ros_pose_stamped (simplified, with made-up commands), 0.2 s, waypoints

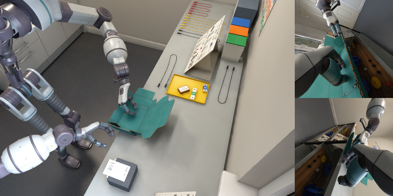R 538 -85 810, 75 3 -66, -2 100 2, 50, tips 22 22 153, 30 93 154, 6 92 154. L 589 156 802, 63 -6 -78, -4 99 -11, 25, tips 19 -36 152, 27 -81 154, 6 -82 154. Base. Camera 961 -498 1878, -24 57 -79, 93 37 -1
right_pose: {position: {x: 0.5375, y: -0.0847, z: 0.8097}, orientation: {x: -0.005, y: 0.911, z: 0.015, w: 0.412}}
right_gripper: {position: 0.0501}
right_thumb: {thumb_x: 0.0215, thumb_y: 0.0223, thumb_z: 0.1529}
right_index: {index_x: 0.0298, index_y: 0.0931, index_z: 0.1543}
right_middle: {middle_x: 0.0065, middle_y: 0.0924, middle_z: 0.1541}
left_pose: {position: {x: 0.5891, y: 0.1560, z: 0.8023}, orientation: {x: -0.038, y: 0.942, z: -0.047, w: 0.330}}
left_gripper: {position: 0.0253}
left_thumb: {thumb_x: 0.0186, thumb_y: -0.0363, thumb_z: 0.1524}
left_index: {index_x: 0.0274, index_y: -0.0815, index_z: 0.1542}
left_middle: {middle_x: 0.0056, middle_y: -0.0825, middle_z: 0.1540}
base: {forward: 0.0000, left: 0.0000, turn_left: 0.000}

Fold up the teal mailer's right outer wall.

right_pose: {position: {x: 0.5537, y: -0.0750, z: 0.8360}, orientation: {x: 0.011, y: 0.936, z: 0.059, w: 0.348}}
right_gripper: {position: 0.0508}
right_thumb: {thumb_x: 0.0216, thumb_y: 0.0222, thumb_z: 0.1529}
right_index: {index_x: 0.0298, index_y: 0.0930, index_z: 0.1543}
right_middle: {middle_x: 0.0057, middle_y: 0.0935, middle_z: 0.1542}
left_pose: {position: {x: 0.5875, y: 0.1576, z: 0.7861}, orientation: {x: -0.035, y: 0.946, z: -0.038, w: 0.319}}
left_gripper: {position: 0.0287}
left_thumb: {thumb_x: 0.0216, thumb_y: -0.0333, thumb_z: 0.1533}
left_index: {index_x: 0.0299, index_y: -0.0819, index_z: 0.1545}
left_middle: {middle_x: 0.0057, middle_y: -0.0826, middle_z: 0.1539}
base: {forward: 0.0001, left: 0.0001, turn_left: 0.000}
